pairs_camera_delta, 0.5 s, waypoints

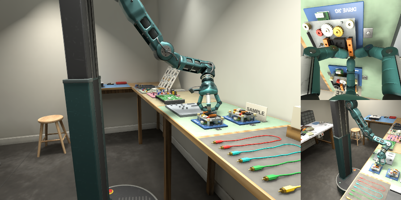R 304 63 885, 8 100 3, 35 -6 93, 14, tips 0 -16 136, 16 9 137, -11 6 134. Base. Camera 277, -2 -98 -20

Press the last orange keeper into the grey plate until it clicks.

position x=-9 y=-10 z=-4 rotation rx=+2.5 ry=+9.5 rz=+1.5 grip=+3 thumb thumb_x=+0 thumb_y=-1 thumb_z=+1 index index_x=+0 index_y=+0 index_z=+0 middle middle_x=-3 middle_y=+2 middle_z=+1 | base forward=+0 left=+0 turn_left=+0.0
